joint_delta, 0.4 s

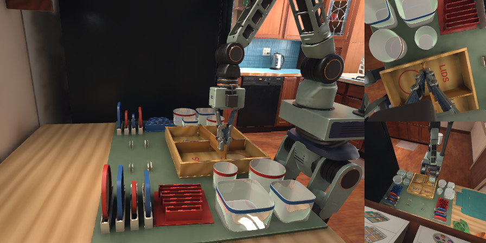R joints -4 26 11 119 4 33 -80, 440 126 100, 1 12 -99, 100 0 2, 5. Torso joints 422. Base. Camera 718 786 408, -20 -93 -32, -98 19 4

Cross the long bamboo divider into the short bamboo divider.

R463516478490471503537495
